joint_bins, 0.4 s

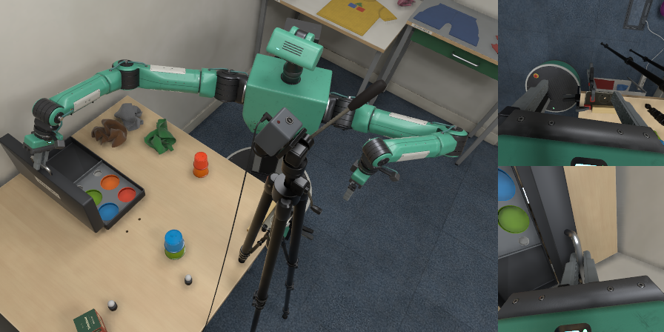R joints 112 75 -95 63 -98 77 -80, 628 -768 280, 46 -20 -87, 80 -33 50, 10. L joints 131 68 -104 125 -63 101 -60, 408 317 291, -1 0 -100, 89 -46 0, 110. Torso joints 472. Base. Camera 1243 -15 1418, -58 -4 -81, -22 97 11

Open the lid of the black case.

126 125 129 123 129 125 125 14 128 128 128 128 128 128 128 255 128 128 128 128
